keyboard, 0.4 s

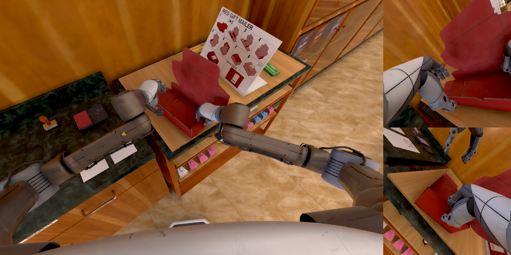R 54 650 466, -2 97 24, -76 -17 63, 3, tips 17 41 134, 26 60 136, 7 60 135, -11 60 131. L -135 546 508, 8 94 34, -19 35 -92, 69, tips 12 -8 134, 25 -93 135, 7 -94 135, -11 -94 131. Base. Head -6 56. Camera 712, 0 83 55, 100 0 0

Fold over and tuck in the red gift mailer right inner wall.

R> d12 r1 w13 q6 x3 L> a1
